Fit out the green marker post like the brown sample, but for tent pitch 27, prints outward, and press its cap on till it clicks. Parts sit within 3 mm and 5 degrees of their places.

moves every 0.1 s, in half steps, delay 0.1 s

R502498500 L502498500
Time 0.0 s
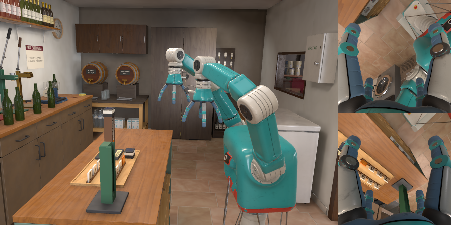C512 R509549575500600500498500400126t500427623i572500623m500572623r428500623e558532615 L537558512500600499503501600126t500573623i573500623m500427623r427500623e571532454

R502494500 L502494500
R502486500e500490500 L502486500e484500495
R504476498e502480500 L504478500e474496492
R504466498e506468498 L502470498e474488492
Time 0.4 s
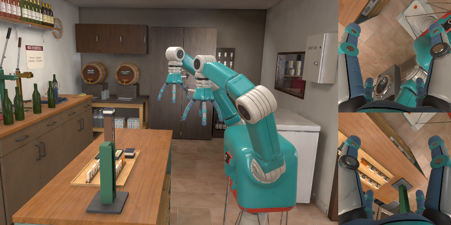C512 R509547575500600500498500400126t500427623i572500623m500572623r428500623e558530615 L537556512500600499503501600126t500573623i573500623m500427623r427500623e568531453

R502460500e506462494 L502460500e478478495
R502452500e507458490 L504450500e480472499
R502444500e513456479 L502444500e480470503
R502444500e516454475 L502444500e482468503
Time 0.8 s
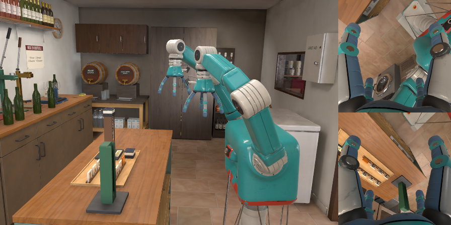C512 R510537575500600500498500400126t500427623i572500623m500572623r428500623e560521612 L537546512500600499503501600126t500573623i573500623m500427623r427500623e564525453

R502446498e511454485 L502448500e486466503
R502452500e504456496 L502454500e490464499
R500452502e504456496 L502452500e490464501
R500450500e504456494 L502452500e490464501
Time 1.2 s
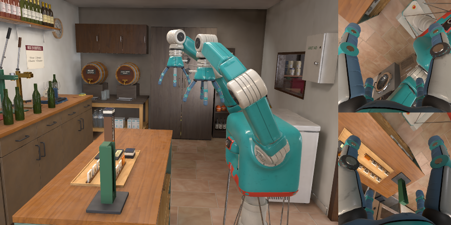C512 R510527576500600500498500400126t500427623i572500623m500572623r428500623e562511609 L537535512500600500503500600126t500573623i573500623m500427623r427500623e561517453

R502450498e504456496 L500454500e494462502
R502452498e502456498 L500454500e498458502
R500452500e502456498 L502452500e500458502
R500452500e502456498 L502452500e500456500
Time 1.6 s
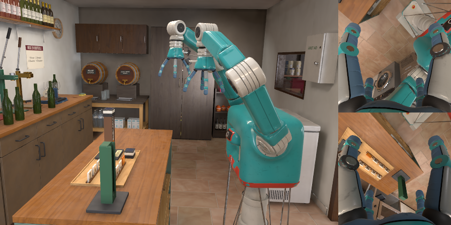C512 R510517575500600499498499400126t500427623i572500623m500572623r428500623e562501608 L537525512500600499503501600126t500573623i573500623m500427623r427500623e560508453

R500450500e502456500 L502450500e502454502
R500450500e502456500 L502452500e502454502
R500450500e502456500 L502452500e502456500
R500450500e502456500 L500452500e502454502
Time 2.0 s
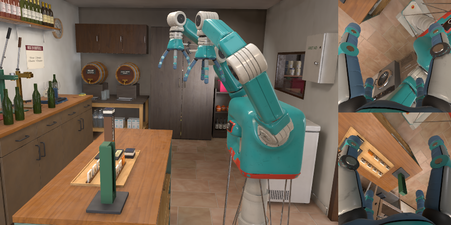C512 R510507575499600499498499400126t500427623i572500623m500572623r428500623e562491608 L537515512500600500503500600126t500573623i573500623m500427623r427500623e560499454

R500450500e502456500 L500452500e502454502
R502450500e502454500 L502452500e502456500
R504448500e504454500 L502452500e500456500
R504448498e504454500 L502452500e500456500
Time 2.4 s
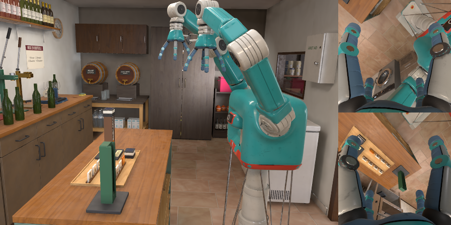C512 R510497576499600499498499400126t500427623i572500623m500572623r428500623e563481608 L537505512500600500503500600126t500573623i573500623m500427623r427500623e561488454

R502452498500500500500e502456500 L502456500e502456498
R502462498e500454506 L502466500e502458496
R502472500e501464508 L502476500e500470496
R502484502e502480504 L502484500e498484498
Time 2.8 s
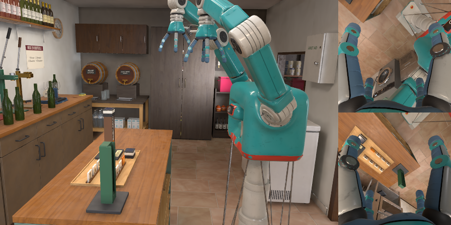C512 R510489575500600500498499400126t500427623i572500623m500572623r428500623e563472609 L537498512500600500503500600126t500573623i573500623m500427623r427500623e561480453

R502492500e500494500
hold
hold
hold
L502496500
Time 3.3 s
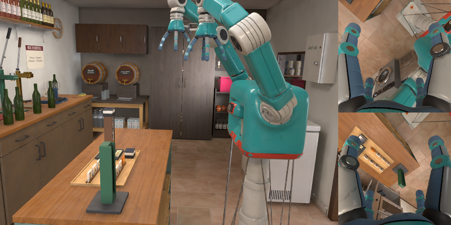C512 R510488575499600499498499400126t500427623i572500623m500572623r428500623e563472609 L537498512500600500503500600126t500573623i573500623m500427623r427500623e561480453

B500500504
B500500511
B500500522
B500501533
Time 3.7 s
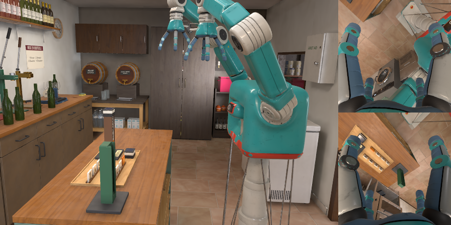C512 R509488573500600499501499400126t500427623i572500623m500572623r428500623e562472608 L538498510500600500500500600126t500573623i573500623m500427623r427500623e564479452

L506496499 B500502541
B500503548
R498498498 L498498498 B500504556
B500505565
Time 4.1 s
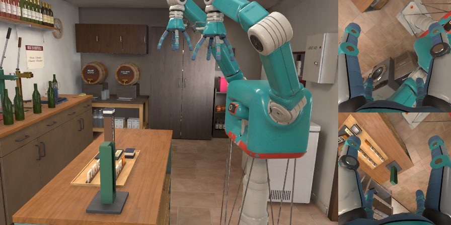C512 R508488560499600499514499401126t500427623i572500623m500572623r428500623e555472602 L545498502500600500487500599126t500573623i573500623m500427623r427500623e578480448

B500507570
B500509572
L502498501 B501511576
L500498500500498500500 B501513580
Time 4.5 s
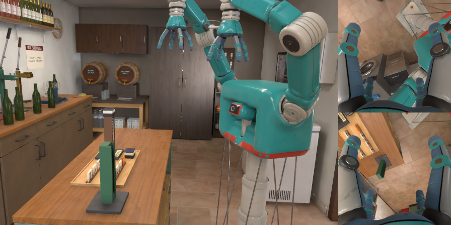C512 R510488540500600499535499406126t500427623i572500623m500572623r428500623e546472591 L558498491500600500466500594126t500573623i573500623m500427623r427500623e602480445

R501498498 L501498498 B501515581
B502518580
B503520581
B504522574
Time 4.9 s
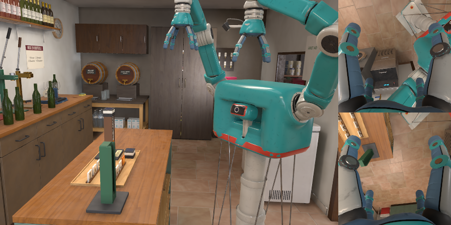C512 R517488517500600499557499418126t500427623i572500623m500572623r428500623e539472575 L576497482500600500443500582126t500573623i573500623m500427623r427500623e630480448

B504524568
B504526562
B503528553
B502530548
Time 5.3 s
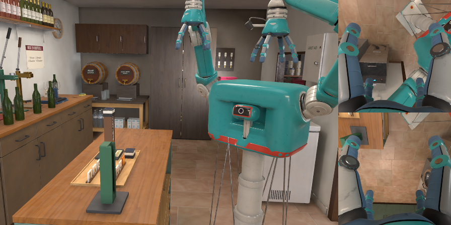C512 R525488499500600499573499432126t500427623i572500623m500572623r428500623e535472561 L591498476500600500427500568126t500573623i573500623m500427623r427500623e650480455

B502532543
B501534537
B501535526
B500536519
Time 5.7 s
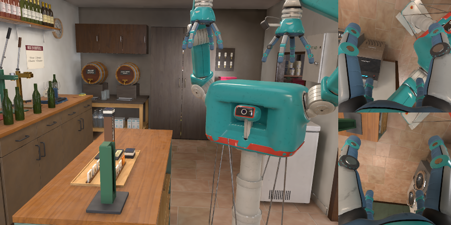C512 R532488488500600499581499441126t500427623i572500623m500572623r428500623e534472552 L599498474500600500419500559126t500573623i573500623m500427623r427500623e661480461

L500496504 B500537512
hold
L501496502500502500500
L502496503
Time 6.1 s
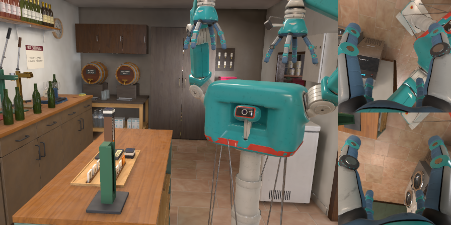C512 R533488487500600499582499443126t500427623i572500623m500572623r428500623e534472550 L600498474500600500418500558126t500573623i573500623m500427623r427500623e663480462

hold
hold
B500500500
E491505
